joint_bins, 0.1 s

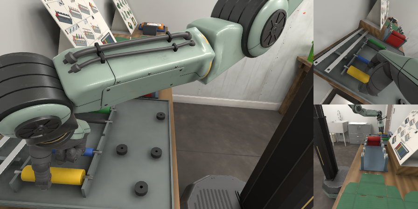R joints -33 41 46 -29 -95 127, 673 257 917, 20 15 -97, 0 -99 -15, 29, tips 19 23 149, 20 89 150, 8 52 90, -14 48 79. Torso joints 781. Base. Camera 485 516 1268, -4 -83 -55, -100 0 8

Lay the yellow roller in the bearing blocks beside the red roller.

128 129 123 128 132 130 64 128 128 128 128 128 128 128 128 128 128 128 128 128 128 128 128
